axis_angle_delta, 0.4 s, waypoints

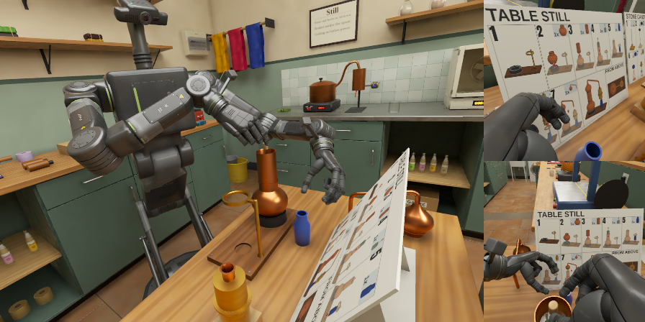R 477 167 277, 5 56 -83, 100 -5 3, 12, tips 16 28 125, 16 66 125, 6 44 68, -10 41 60, -22 40 55. L 610 238 132, 0 -70 -71, -100 0 0, 60, tips 15 -9 124, 24 -84 125, 6 -84 125, -10 -41 66, -21 -39 60. Base. Camera 992 -218 446, -81 49 -33, 55 83 -11

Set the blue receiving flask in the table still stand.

right position: 2.5 -8.9 0.0; rotation: 0.20 -0.10 -0.98 14.8; thumb: -0.1 0.0 0.0; index: 0.0 0.0 0.0; middle: 0.0 0.0 0.6; ring: 0.0 -0.1 0.5; little: 0.1 -0.1 0.4
left position: 0.0 -1.2 -4.8; rotation: 0.62 0.44 0.65 0.5; gripper: 5.5; thumb: 0.0 -0.3 0.0; index: 0.0 0.1 0.1; middle: 0.0 0.1 0.0; ring: 0.0 0.1 0.0; little: 0.0 0.0 0.0
